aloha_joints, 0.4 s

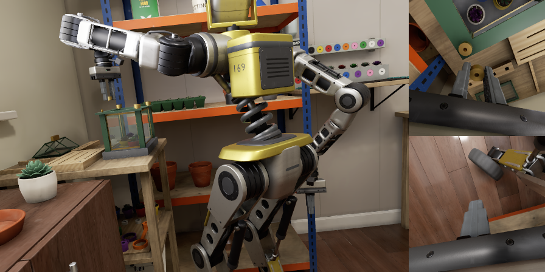R joints -58 11 4 99 -158 48 -150, -24 -270 528, -9 11 -99, 64 77 3, 0. L joints 118 42 -112 78 -70 91 47, 513 268 1043, 0 0 -100, -24 97 0, 22. Torso joints 380. Base. Camera -625 618 1033, 81 -57 -17, -59 -80 -10
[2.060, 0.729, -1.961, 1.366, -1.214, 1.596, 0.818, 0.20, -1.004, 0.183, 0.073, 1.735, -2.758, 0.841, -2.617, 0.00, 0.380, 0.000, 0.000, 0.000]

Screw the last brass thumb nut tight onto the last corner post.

[2.152, 0.873, -2.003, 1.571, -1.212, 1.601, 1.175, 0.10, -1.005, 0.184, 0.074, 1.737, -2.758, 0.842, -2.616, 0.00, 0.380, 0.000, 0.000, 0.000]
